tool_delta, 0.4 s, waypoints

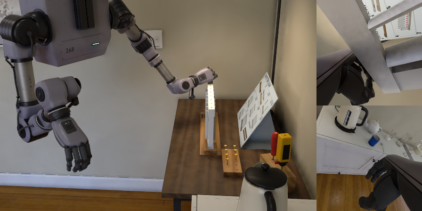R -264 547 928, -13 99 5, 75 13 -65, 44, tips 15 17 124, 23 76 125, 5 77 126, -13 77 121, -34 76 109. L 274 595 1908, 36 7 93, -87 38 31, 0, tips 15 -39 108, 21 -51 110, 5 -44 68, -12 -41 61, -27 -38 55. Base. Camera 853, -1 37 93, 100 3 0

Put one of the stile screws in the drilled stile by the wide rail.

R500500500500500500499t500500500i500500500m500501500r500500500l500499500 L504502500t501497499i500504498m500500500r500500501l500500500 B500500500
